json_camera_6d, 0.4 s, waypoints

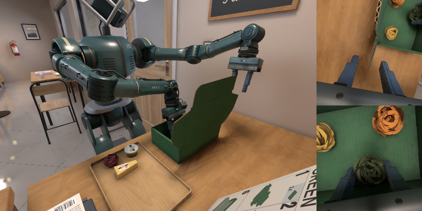R 89 118 706, 18 96 20, -74 27 -61, 54. L 331 -72 613, -14 96 24, -62 -28 73, 41. Base. Camera 1235, -2 -92 -40
{"right": {"position": [0.089, 0.118, 0.706], "rotation": [0.645, 0.037, -0.763, -0.742, 0.269, -0.614], "gripper": 0.054}, "left": {"position": [0.331, -0.072, 0.613], "rotation": [-0.772, 0.043, -0.634, -0.619, -0.277, 0.735], "gripper": 0.041}, "base": [0.000, 0.000, 0.000]}

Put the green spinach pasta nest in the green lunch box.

{"right": {"position": [0.101, 0.129, 0.729], "rotation": [0.705, 0.017, -0.709, -0.686, 0.273, -0.675], "gripper": 0.068}, "left": {"position": [0.331, -0.072, 0.613], "rotation": [-0.772, 0.043, -0.634, -0.619, -0.277, 0.735], "gripper": 0.041}, "base": [0.000, 0.000, 0.000]}
